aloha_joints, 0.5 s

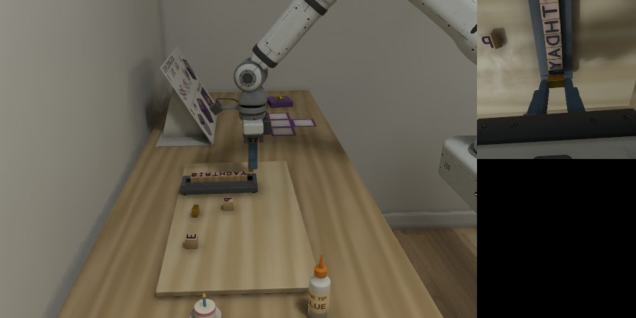R joints 13 45 95 0 41 -15, 620 -135 89, -1 0 -100, 3 -100 0, 23. Torso joints 543. Base. Camera 644 884 543, 1 -92 -40, -100 0 -2
[0.235, 0.784, 1.655, -0.002, 0.711, -0.264, 0.21, 0.543, 0.000, 0.000, 0.000]

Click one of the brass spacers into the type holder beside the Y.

[0.235, 0.795, 1.658, -0.002, 0.696, -0.264, 0.13, 0.543, 0.000, 0.000, 0.000]
